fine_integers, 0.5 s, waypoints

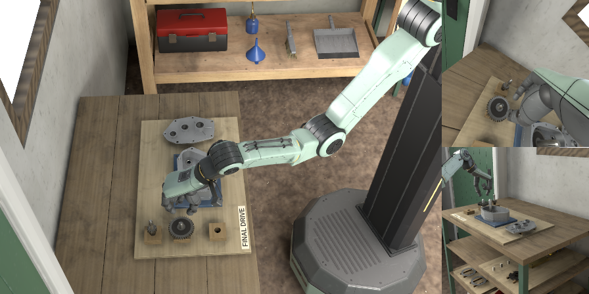R 799 46 125, 0 0 -100, 87 -49 0, 15, tips 20 32 149, 20 80 150, 8 53 89, -14 48 80. Camera 1005 838 1371, -24 -59 -77, -93 38 0
79932,4619,12547,-27074,-15928,-57,1495,1956,3234,14862,2044,8018,15014,783,5259,8923,-1362,4807,7971

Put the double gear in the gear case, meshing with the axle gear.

80910,5947,11547,-27073,-15930,-119,1561,1939,3145,14890,2011,8030,15029,769,5200,8985,-1330,4787,8066
